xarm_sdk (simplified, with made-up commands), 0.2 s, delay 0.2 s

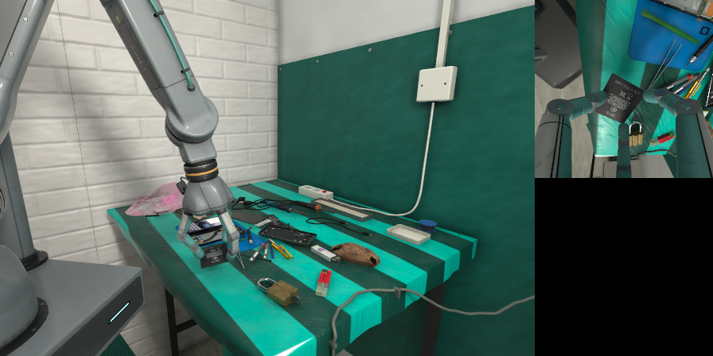R 308 255 816, 10 11 -99, 89 43 14, 60, tips 0 -36 146, 35 19 146, -34 19 146. Camera 497 -234 1077, -17 96 -22, 99 17 -1
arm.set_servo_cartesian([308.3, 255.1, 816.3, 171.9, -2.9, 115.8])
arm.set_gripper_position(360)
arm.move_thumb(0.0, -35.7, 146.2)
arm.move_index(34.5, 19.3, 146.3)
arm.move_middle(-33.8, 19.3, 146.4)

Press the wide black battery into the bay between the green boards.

arm.set_servo_cartesian([292.0, 289.0, 829.1, 164.5, -1.6, 135.6])
arm.set_gripper_position(271)
arm.move_thumb(0.0, -28.1, 144.3)
arm.move_index(23.2, 12.8, 143.4)
arm.move_middle(-22.3, 12.7, 143.4)
